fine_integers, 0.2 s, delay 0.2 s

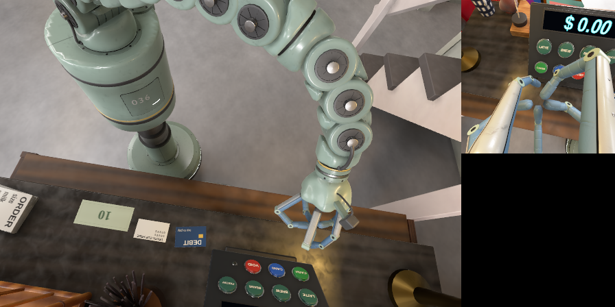R 752 105 305, 50 -33 -80, -86 -11 -50, 9, tips 0 0 192, 15 -5 133, 9 13 133, -9 13 133, -15 -5 133. Camera 627 -88 866, -26 29 -92, 60 80 8
75201,10516,30467,-20484,20068,-9456,895,0,-15,19179,1529,-497,13317,937,1290,13340,-937,1289,13341,-1533,-498,13318

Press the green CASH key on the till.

77202,8935,28170,-20297,19664,-9131,899,0,13,19199,1497,-457,13380,979,1272,13415,-978,1271,13415,-1498,-457,13379
